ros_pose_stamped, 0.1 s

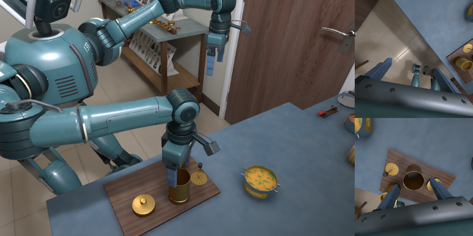R 550 -134 887, 0 0 -100, 0 -100 0, 80. L 508 268 1005, 0 0 -100, 0 -100 0, 110. Base. Camera 710 -527 1397, -31 72 -62, 91 41 2
right_pose: {position: {x: 0.5496, y: -0.1343, z: 0.8866}, orientation: {x: 1.000, y: 0.002, z: 0.001, w: 0.001}}
right_gripper: {position: 0.0799}
left_pose: {position: {x: 0.5082, y: 0.2677, z: 1.0054}, orientation: {x: 1.000, y: 0.000, z: 0.000, w: 0.000}}
left_gripper: {position: 0.1100}
base: {forward: 0.0000, left: 0.0000, turn_left: 0.000}

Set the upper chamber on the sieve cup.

right_pose: {position: {x: 0.5496, y: -0.1343, z: 0.8756}, orientation: {x: 1.000, y: -0.002, z: 0.001, w: 0.001}}
